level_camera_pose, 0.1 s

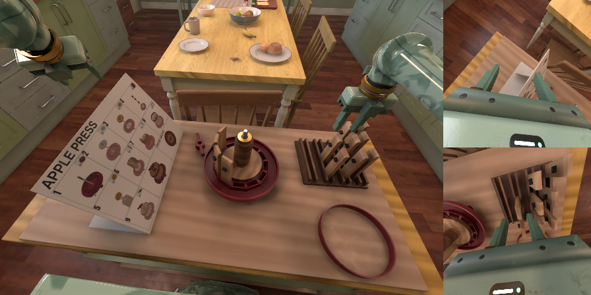R 369 393 389, -1 100 0, 100 1 -8, 40. L -366 263 442, -18 82 54, 95 -1 32, 72. Base. Head 7 52. Camera 597, 0 78 62, 100 0 0
R592598347499600500600501492040 L409566360482582554595499532072 B500500500 E500500

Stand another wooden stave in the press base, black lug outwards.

R593601347499600500600501492040 L408566361
